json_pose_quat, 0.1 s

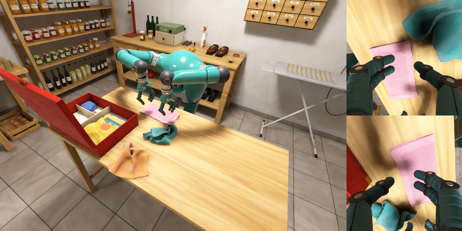R 513 0 113, -8 5 -100, -95 29 9, 36, tips 0 -27 145, 12 26 146, -12 26 146. L 526 168 107, -10 -1 -99, 95 -28 -10, 36, tips 0 27 145, 12 -26 147, -12 -26 146. Base. Camera 1201 568 714, -69 -37 -63, -50 86 5
{"right": {"position": [0.513, 0.000, 0.113], "rotation": [0.019, 0.594, -0.803, -0.043], "gripper": 0.036, "thumb": [0.000, -0.027, 0.145], "index": [0.012, 0.026, 0.146], "middle": [-0.012, 0.026, 0.146]}, "left": {"position": [0.526, 0.168, 0.107], "rotation": [0.027, -0.799, -0.599, 0.045], "gripper": 0.036, "thumb": [0.000, 0.027, 0.145], "index": [0.012, -0.026, 0.147], "middle": [-0.012, -0.026, 0.146]}, "base": [0.000, 0.000, 0.000]}

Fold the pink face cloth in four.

{"right": {"position": [0.506, 0.010, 0.115], "rotation": [0.006, 0.552, -0.833, -0.039]}, "left": {"position": [0.525, 0.169, 0.108], "rotation": [0.021, -0.830, -0.556, 0.040], "index": [0.012, -0.026, 0.146]}}
